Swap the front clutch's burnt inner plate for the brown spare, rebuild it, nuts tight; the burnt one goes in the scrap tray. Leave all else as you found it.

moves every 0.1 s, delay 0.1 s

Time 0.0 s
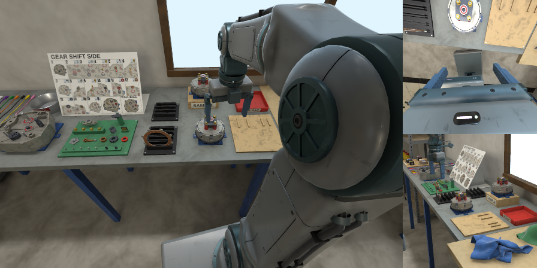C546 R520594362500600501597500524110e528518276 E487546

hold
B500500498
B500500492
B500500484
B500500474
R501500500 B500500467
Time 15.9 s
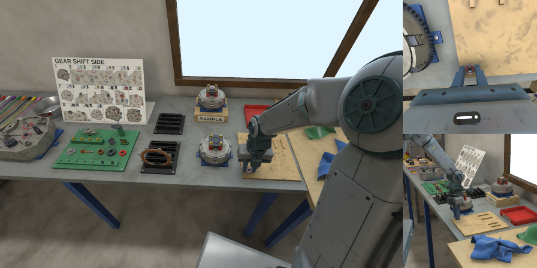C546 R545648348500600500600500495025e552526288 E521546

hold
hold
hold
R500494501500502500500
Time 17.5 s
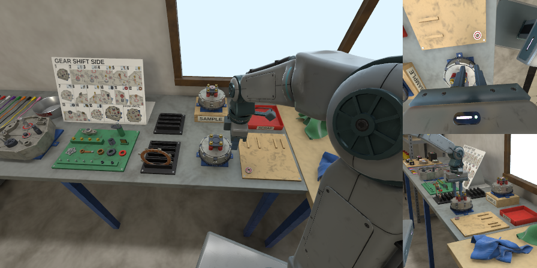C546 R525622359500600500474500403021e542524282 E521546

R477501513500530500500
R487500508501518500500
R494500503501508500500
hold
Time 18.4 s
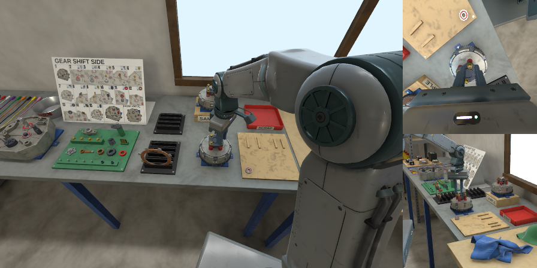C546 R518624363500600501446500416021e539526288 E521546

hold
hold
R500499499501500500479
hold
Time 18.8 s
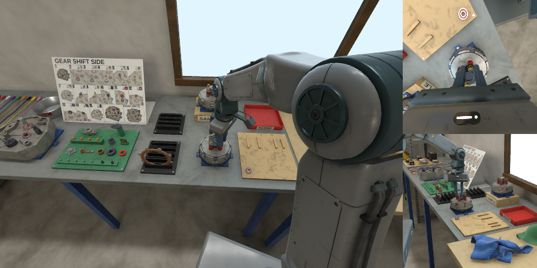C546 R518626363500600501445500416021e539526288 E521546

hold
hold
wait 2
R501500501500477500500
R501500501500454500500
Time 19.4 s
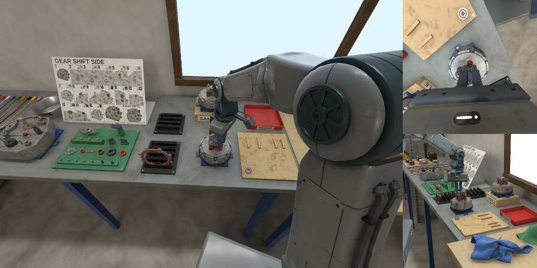C546 R518626363500600501448501414009e539526288 E521546

R501500501500445500500
R501500501500444500500
R501500500500444500500
R501500500501444500500
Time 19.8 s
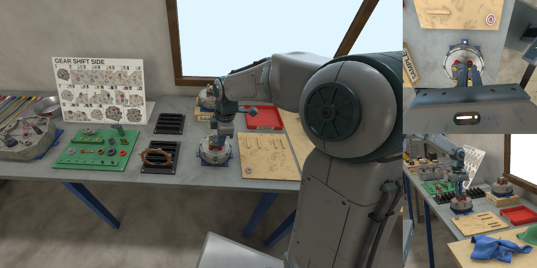C546 R518626363499600501526501404009e542526289 E521546

R500500500501444500500
R500500501501444499500e511501504
R501500500500444499500
R501500501500444500500
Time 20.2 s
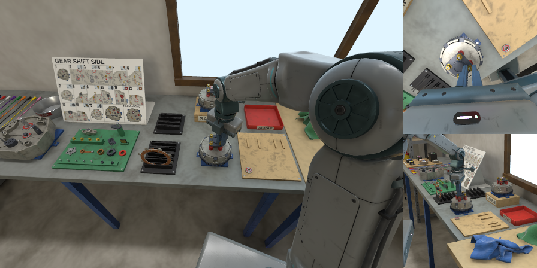C546 R518626363499600501589501455009e546526290 E521546

R501500501500444500500
R501500500500444500500
R501500500501444500500
R501500500501444500500
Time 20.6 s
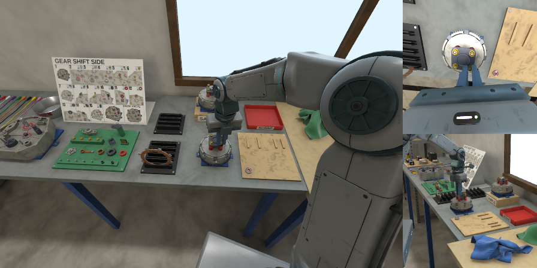C546 R518626363499600501593501536009e550527291 E521546

R501500500500444499500
R501500500500444499500
R501500500500444500500
R501500500500444500500
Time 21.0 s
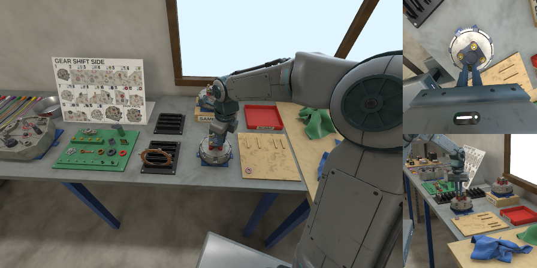C546 R518626363500600501536500593009e555528293 E521546

R501500500501444500500
R501500500501444500500e517506506
R501500500501444500500
R501500500500444500500
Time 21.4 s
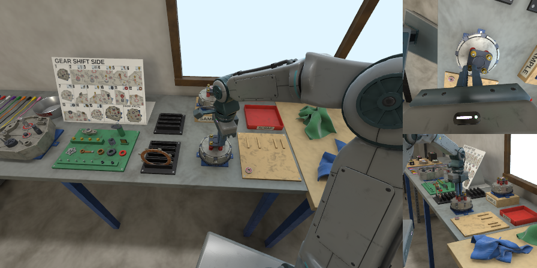C546 R518626363499600501455499590009e562530295 E521546

R501500500500444499500
R501500501500446499500
R501500501500453500500
R501500501500462500500
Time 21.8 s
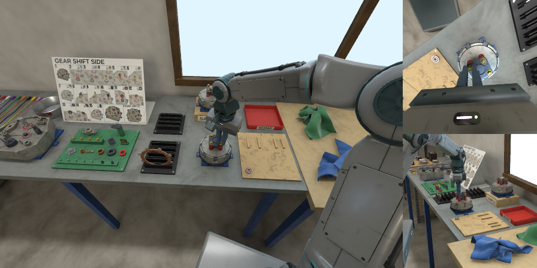C546 R518626363500600500405500530009e569534299 E521546

R500500501501478500500
hold
R500500501500499500500
hold
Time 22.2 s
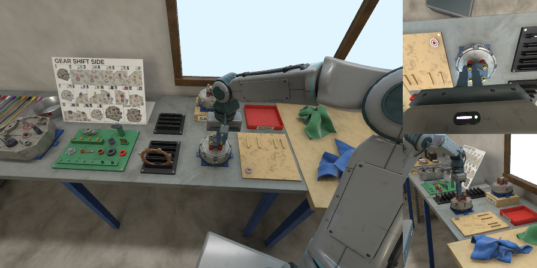C546 R518626363500600501400500502009e571535300 E521546

hold
R501500501501501500512
hold
hold
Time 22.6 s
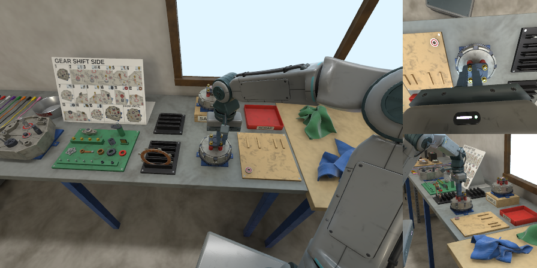C546 R518626363500600501400500502021e571535299 E521546

hold
R499500499500504500500
R499501499499525500500
R500501499499547500500
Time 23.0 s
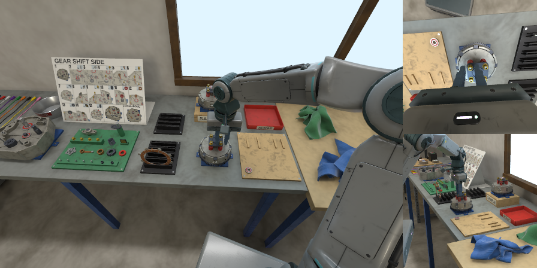C546 R518626363500600501400500509021e569534299 E521546

R500500500500558500500
R500499499500560500500
R500499500500560500500
R500500500500560500500
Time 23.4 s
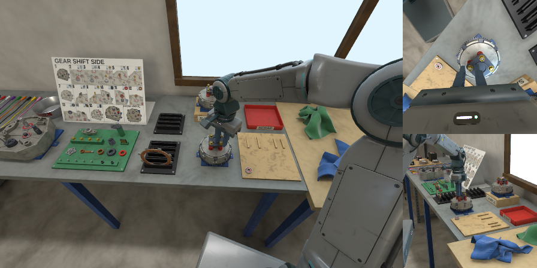C546 R518626363500600501441499581021e560530295 E521546

R500500500500560500500
R500500500500560500500
R500500500500560500500
R500500500500560500500
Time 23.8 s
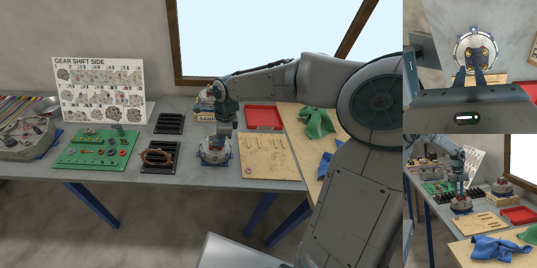C546 R518626363500600501526499597021e553528292 E521546

R500499500500560500500
R500499500500560501500
R500500500500560501500
R500500500500560500500
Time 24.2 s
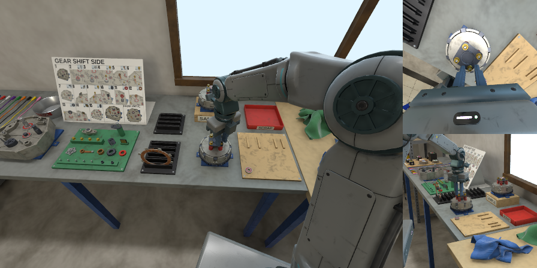C546 R518626363499600501592500540021e548527290 E521546

R500500500499560500500
R500500500499560500500
R501500500500560500500
R500500500500560500500e495499498
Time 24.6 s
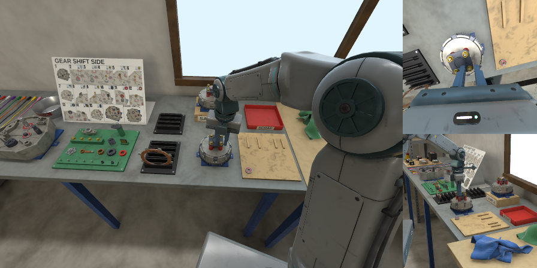C546 R518626363500600501589501454021e544526289 E521546

R500500500500560500500
R501500500500560500500
R500500500500560500500
R500500500500559501500
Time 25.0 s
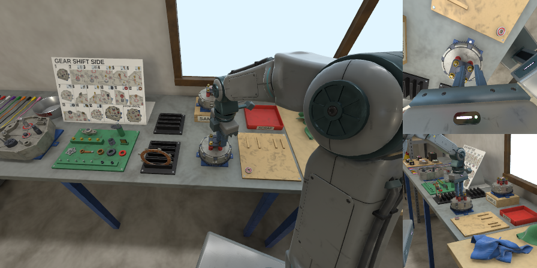C546 R518626363500600501520501402021e541526289 E521546

R500500500500553501500
R500499499500544500479
R500499500500526500500
R500500500
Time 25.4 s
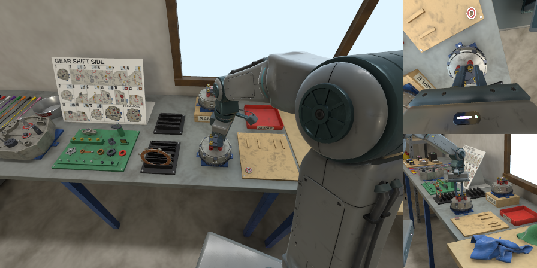C546 R518626363499600501450500413009e539526288 E521546

hold
R500500501500495499500
R500500501500475499500
R500500501501453500500
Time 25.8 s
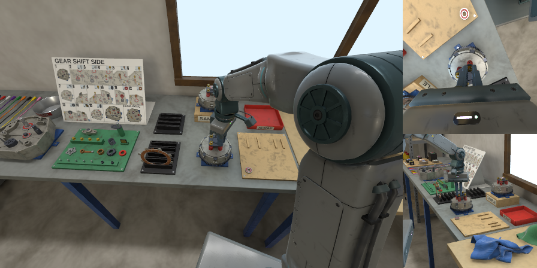C546 R518626363500600501453501412009e539526288 E521546

R500500501501442501500
R500500501500439500500
R500500500500439500500
R500500500500440500500
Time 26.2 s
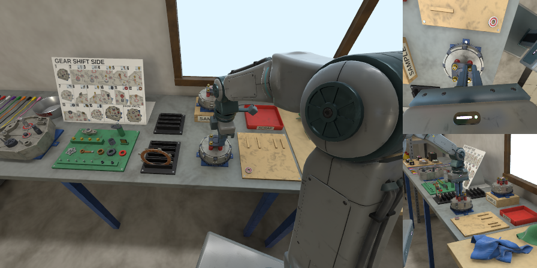C546 R518626363500600501535501406009e543526289 E521546

R500500500501440500500
R500500500501440500500
R500500500500440500500
R500500500500440500500e513502505
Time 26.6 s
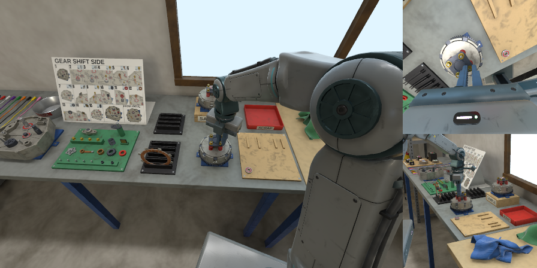C546 R518626363499600501595501469009e546526290 E521546

R500500500500439500500
R501500500500440500500
R501501500500440499500
R501501500501440499500
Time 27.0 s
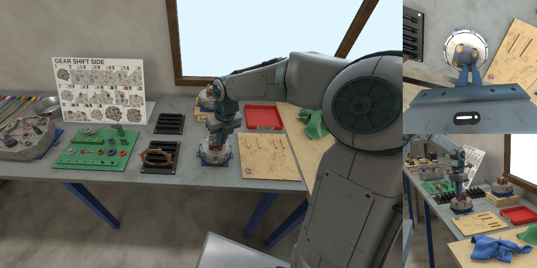C546 R518626363499600501584500555009e551527292 E521546

R501501500501440500500
R501501500500440500500
R501501500500440500500
R501501500500440499500
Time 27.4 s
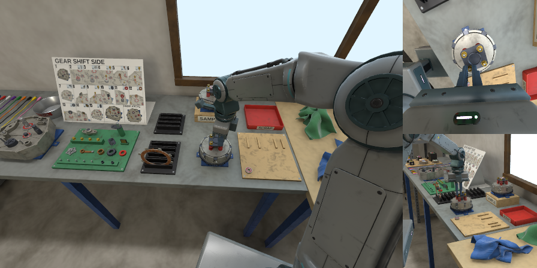C546 R518626363499600501510499600009e556529293 E521546

R501501500500440499500
R501501500500440500500e519508508
R501501500500440500500
R501501500500441500500
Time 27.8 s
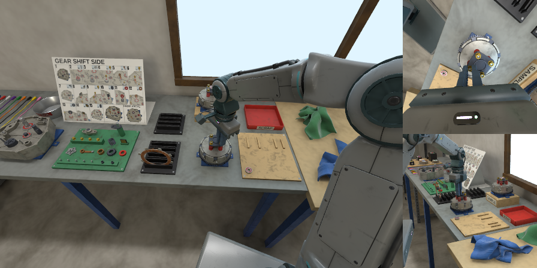C546 R518626363500600500429500570009e564531296 E521546

R501501500501447500500
R501501500501456500500
R501501501500474500500
hold
